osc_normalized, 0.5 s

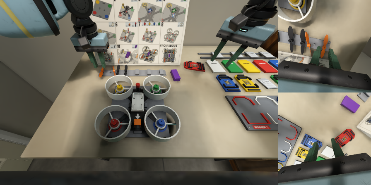R 552 -303 99, 0 1 -100, 70 71 1, 40. L 591 172 49, 0 0 -100, 1 100 0, 24. Base. Head 0 52. Camera 229 0 317, 62 0 -79, 0 -100 0

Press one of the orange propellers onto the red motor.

[0.000, 0.000, 0.000, 0.000, 0.000, 0.000, 0.28, -0.004, -0.009, -0.134, 0.000, 0.000, 0.014, 0.56, 0.000, 0.000, 0.000, 0.000, 0.000]
